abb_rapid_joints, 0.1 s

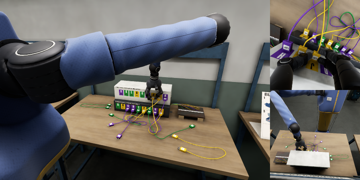R joints 107 52 -122 101 -58 -2 27, 832 -388 166, 25 5 -97, -34 94 -4, 16, tips 0 -19 174, 15 19 178, -15 19 177. Torso joints 814. Base. Camera -222 -563 667, 88 27 -38, 29 -96 -2
MoveAbsJ [106.7,52.1,-121.9,100.7,-58.0,-2.3,27.0], vmax, fine, tool0;
g_MoveTo 15.5;
Set_thumb [0.0,-19.2,174.0];
Set_index [15.2,19.1,177.5];
Set_middle [-15.2,18.6,177.1];
Set_torso [814.3];
Set_base [0.0,0.0,0.0];

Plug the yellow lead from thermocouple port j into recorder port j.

MoveAbsJ [106.4,51.7,-121.8,99.7,-57.5,-2.3,26.4], vmax, fine, tool0;
g_MoveTo 0.8;
Set_thumb [0.0,6.0,161.5];
Set_index [15.2,-4.9,167.3];
Set_middle [-15.2,-3.9,167.7];
Set_base [0.2,-0.1,0.0];
